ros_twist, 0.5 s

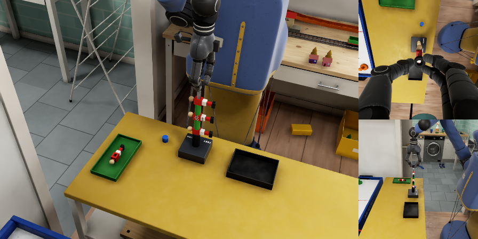R 651 34 323, 0 -1 -100, -100 1 0, 17, tips 0 -20 177, 15 20 178, -15 19 178. Camera 1595 313 1042, -70 -26 -67, -36 93 2

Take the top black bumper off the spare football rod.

twist: {linear: {x: 0.020, y: -0.027, z: 0.037}, angular: {x: 0.00, y: 0.00, z: 0.00}}
gripper: {position: 0.002}
thumb: {thumb_x: 0.000, thumb_y: 0.000, thumb_z: 0.000}
index: {index_x: 0.000, index_y: 0.000, index_z: 0.000}
middle: {middle_x: 0.000, middle_y: 0.000, middle_z: 0.000}
